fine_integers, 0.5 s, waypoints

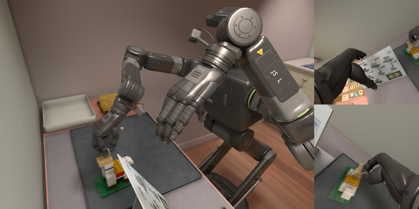R 618 -8 166, 3 3 -100, 100 0 3, 6, tips 15 34 124, 23 52 125, 5 58 125, -10 43 56, -22 42 51. L 525 259 397, 0 0 -100, -100 0 0, 96, tips 15 12 123, 21 -106 124, 4 -106 125, -13 -107 122, -28 -104 102. Base. Camera 782 545 656, -48 -73 -48, -84 54 2
61792,-791,16571,-22146,-22193,-683,565,1481,3415,12423,2336,5161,12516,546,5800,12466,-1002,4330,5560,-2186,4180,5053,52458,25872,39676,22181,-22231,28,9600,1504,1202,12308,2109,-10566,12423,400,-10619,12530,-1253,-10691,12154,-2813,-10437,10222,0,0,0

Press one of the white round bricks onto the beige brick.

61762,-792,15635,-22138,-22191,-680,0,1641,4701,12028,2152,4463,12237,601,5237,12276,-1040,4287,5572,-2126,4120,5111,52465,25874,39652,22189,-22238,10,9600,1504,1202,12308,2109,-10566,12423,400,-10619,12530,-1253,-10691,12154,-2813,-10437,10222,-10,-9,-1
